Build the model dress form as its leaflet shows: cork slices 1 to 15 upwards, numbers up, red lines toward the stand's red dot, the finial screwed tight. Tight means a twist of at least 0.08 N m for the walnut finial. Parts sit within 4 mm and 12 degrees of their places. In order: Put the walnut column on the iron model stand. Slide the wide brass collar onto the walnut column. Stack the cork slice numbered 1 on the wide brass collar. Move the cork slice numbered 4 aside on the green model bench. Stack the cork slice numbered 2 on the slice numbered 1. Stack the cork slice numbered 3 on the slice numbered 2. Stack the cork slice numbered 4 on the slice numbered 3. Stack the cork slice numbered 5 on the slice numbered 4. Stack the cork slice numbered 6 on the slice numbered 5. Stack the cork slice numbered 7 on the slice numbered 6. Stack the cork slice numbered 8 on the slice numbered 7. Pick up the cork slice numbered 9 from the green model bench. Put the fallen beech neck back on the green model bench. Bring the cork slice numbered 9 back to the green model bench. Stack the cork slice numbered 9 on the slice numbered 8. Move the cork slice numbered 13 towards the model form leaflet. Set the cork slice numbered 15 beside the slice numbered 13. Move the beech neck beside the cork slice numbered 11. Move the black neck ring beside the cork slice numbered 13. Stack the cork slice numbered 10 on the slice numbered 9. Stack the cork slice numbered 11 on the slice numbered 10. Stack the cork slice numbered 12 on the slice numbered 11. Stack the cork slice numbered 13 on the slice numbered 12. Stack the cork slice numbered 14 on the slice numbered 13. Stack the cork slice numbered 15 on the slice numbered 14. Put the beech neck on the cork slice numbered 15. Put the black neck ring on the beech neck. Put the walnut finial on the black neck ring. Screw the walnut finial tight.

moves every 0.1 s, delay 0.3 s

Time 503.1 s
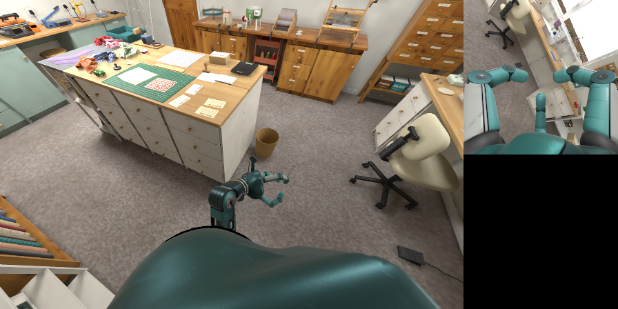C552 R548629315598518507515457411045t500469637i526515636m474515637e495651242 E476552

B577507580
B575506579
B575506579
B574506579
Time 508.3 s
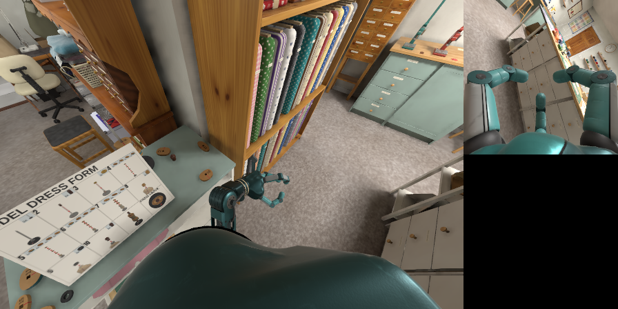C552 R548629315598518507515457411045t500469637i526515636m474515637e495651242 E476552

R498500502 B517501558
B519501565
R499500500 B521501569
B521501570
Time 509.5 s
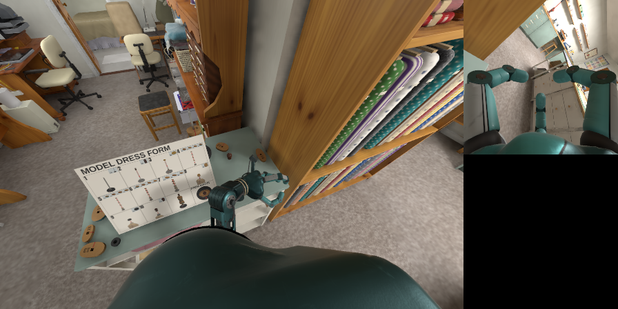C552 R548629315598518507514457411045t500469637i526515636m474515637e496651242 E476552

hold
R500500501
hold
hold
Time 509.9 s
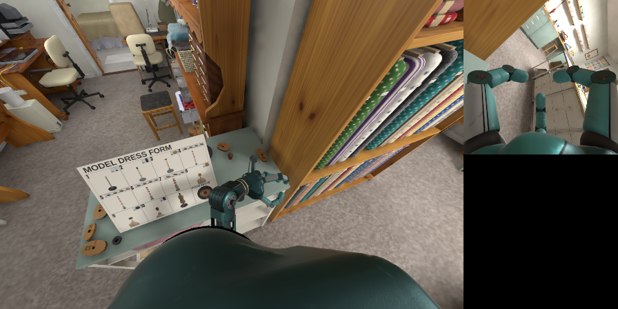C552 R548629315598518507515457411045t500469637i526515636m474515637e495651242 E476552

Ri500500501
Rt500493506i506504507m494504506
Rt500477515i521512516m479512516
Rt500459516i534519516m466520516
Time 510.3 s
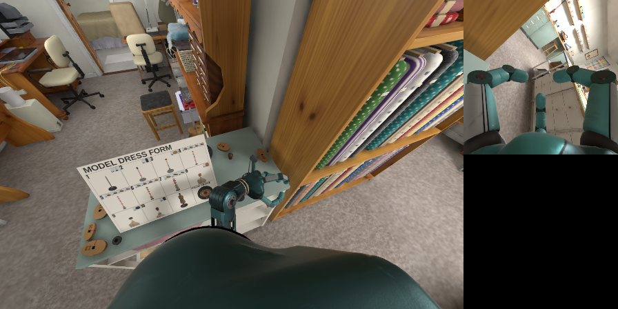C552 R548629315598518507515457411045t500469637i526515636m474515637e495651242 E476552

Rt500459508i537521508m463522508
Rt500472500i526515500m474515500
Rt500486498
Rt500495499
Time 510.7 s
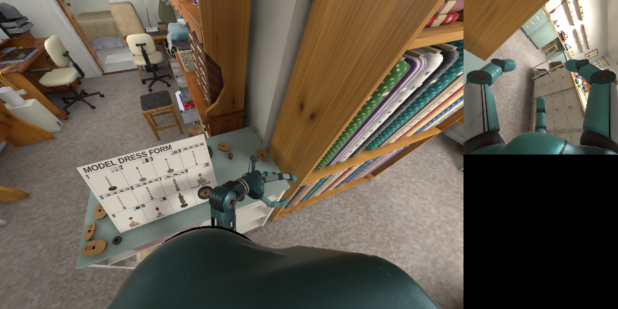C552 R548629315598518507515457411109t500436654i554531654m446531654e495651242 E476552

hold
hold
R500498500
R500491500e500491500
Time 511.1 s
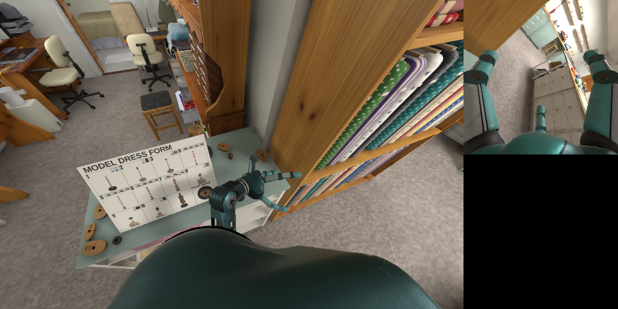C552 R548629315598518507515457411148t500416653i573542652m428542652e495651242 E476552

R500484500e500483499
R500482500e500480498
R500486500e500485499
R500493500
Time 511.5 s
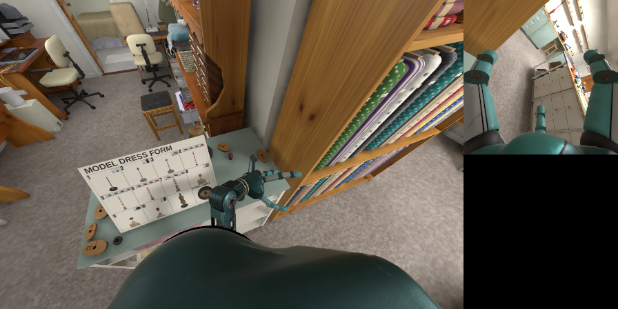C552 R548629315598518507515457411148t500416653i573542652m427542652e495652242 E476552

hold
hold
hold
hold
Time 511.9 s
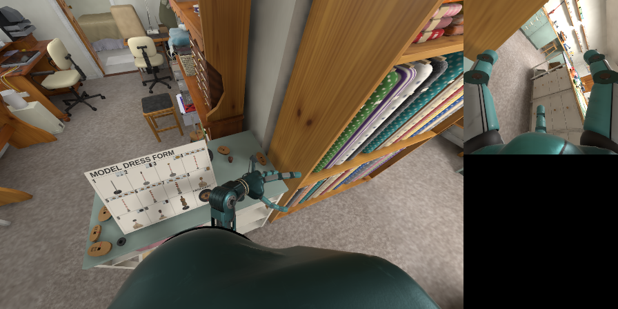C552 R548629315598518507515457411148t500416653i573542652m427542652e495651242 E476552

R497510503499498506500t500506500i495497500m505497500
R494522508498496514500t500512500i490494500m510494500
R490533515496493522500t500512500i490494500m510494500
R486540521494491527500t500509500i490494500m510494500
R485541526493490529500t500505500i490494500m510494500
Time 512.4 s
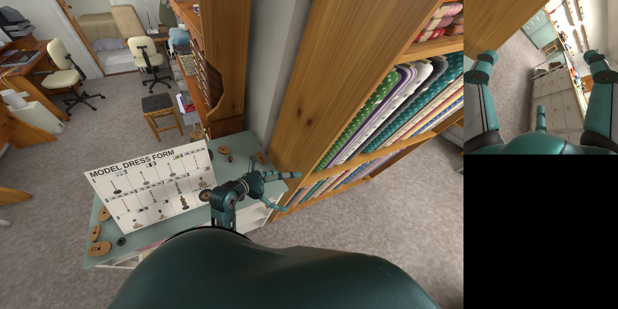C552 R548631315597521508517457411148t500418653i571541652m429541652e495651242 E476552

R486537528492490530500t500504500i490494500m510494500
R486531525492491531500t500505500i490494500m510494500
R485524520492492530500t500507500i490494500m510494500
R487517513493493525500t500508500i490494500m510494500
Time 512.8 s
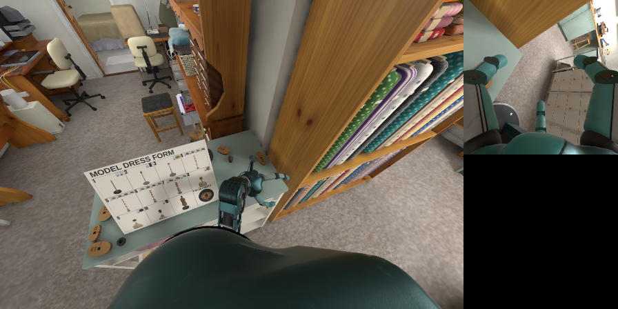C552 R541650325578560516546462419115t500432653i556532653m444532653e497650253 E476552

R490511506494495519500t500509500i491495500m509495500
R494508502496497513500t500509500i496498500m504498500
R497506501498498507500t500509500i496498500m503498500
R499504500499499503500t500508500
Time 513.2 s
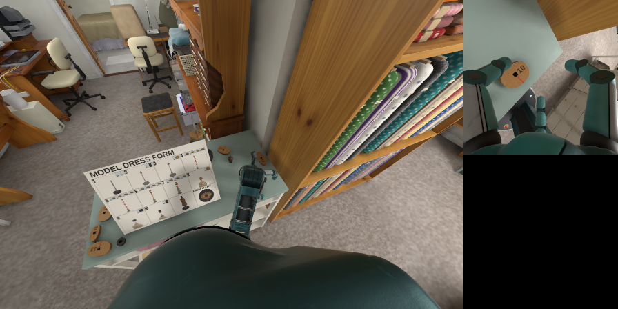C552 R535659332551585515565474428093t500439653i545526653m455526653e502648263 E476552

R500502500t500500499i497498500m503498500
Rt500504499i492496499m508495499
Rt500504500i500500499m501500500
Rt500505500i497498499m503498499
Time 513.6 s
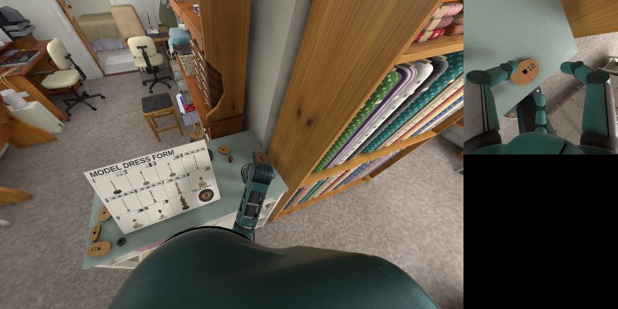C552 R533662333539591513570480432077t500451653i540523653m460523653e504647265 E476552

Rt500502500i504502500m497502500
hold
Ri503502501
hold
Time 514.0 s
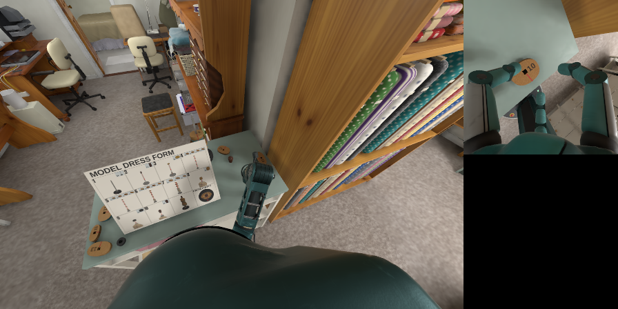C552 R533663333539591513570480432068t500455652i536521652m464521652e504647265 E476552

hold
R497509503500499500500
R495517506500498500500
R498521506
R502519503
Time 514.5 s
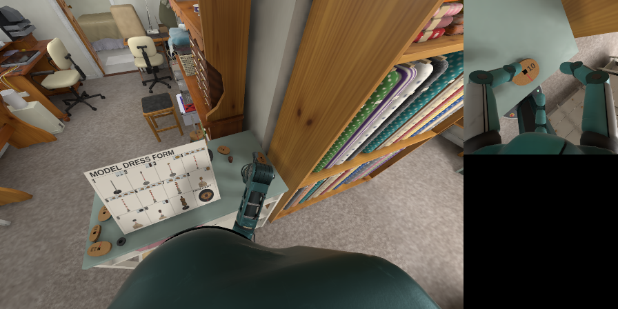C552 R533663333539591513570480432073t500455652i539523653m462522652e504647265 E476552

R503515501
R503510501
R502507500
R501504500
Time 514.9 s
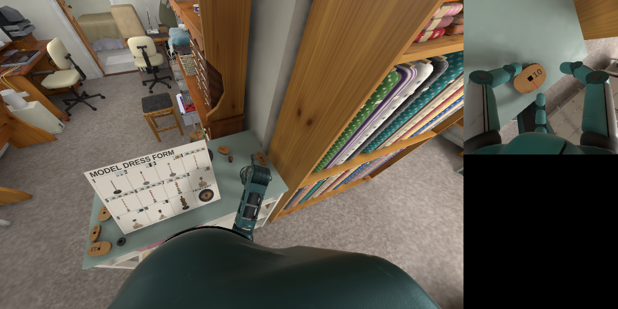C552 R533671335539591513571479433073t500455652i539523653m462522652e503648263 E476552

R500502500
Rt500502501i497499500m502499501
Rt500508501i493496500m507496501
Rt500505500i496498500m503498500
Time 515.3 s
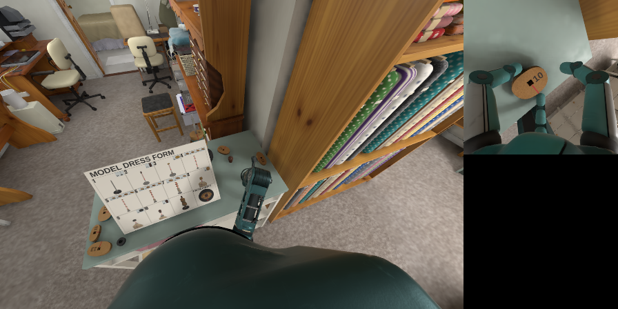C552 R533674335539591513571480433073t500455652i539523653m462522652e502649262 E476552

Rt500505499i494496499m506496499
R500501500t500505498i493496498m507496498
R500497500t500505499
R500492500
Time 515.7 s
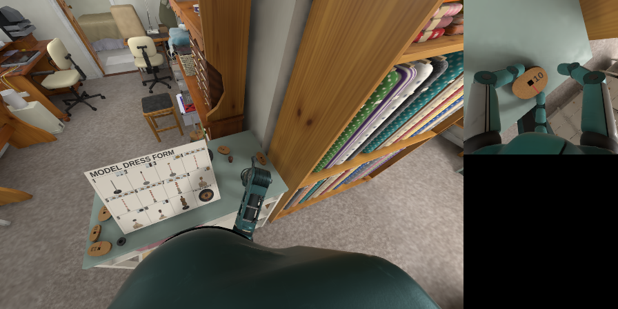C552 R533674335538591514571480433063t500461653i535520653m466520653e502649262 E476552

R500486500
R500483500
R500482500
R500483500
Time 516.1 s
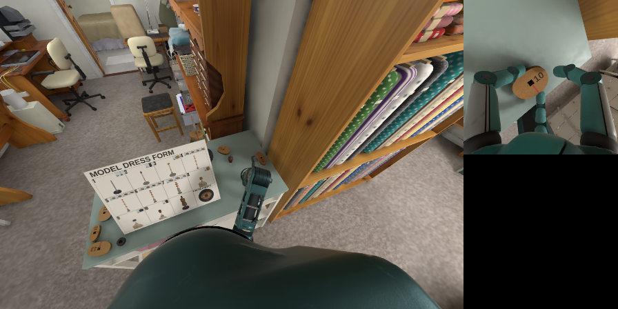C552 R533672335539591513571480433056t500462652i528516651m467519652e503648262 E476552

R500487500
R500492500
R500496500
hold
